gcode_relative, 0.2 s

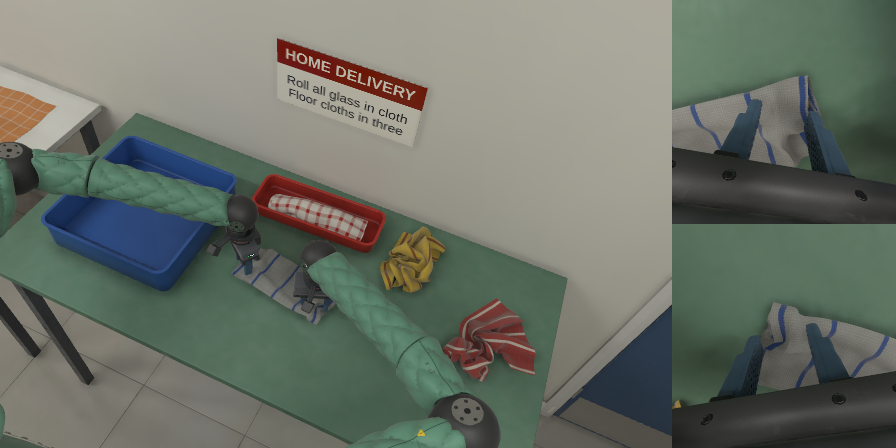R 772 -173 909, 0 0 -100, -45 89 0, 44. L 789 55 909, 0 0 -100, 54 84 0, 43. Camera 115 -472 2140, 58 24 -78, 47 -88 8

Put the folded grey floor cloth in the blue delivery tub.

T1 G91 G1 X0.1 Y-0.4 Z1.8 A0.1 B0.0 C7.7 S46.8
T2 G91 G1 X-0.4 Y0.9 Z1.3 A0.0 B-0.2 C-7.5 S45.7
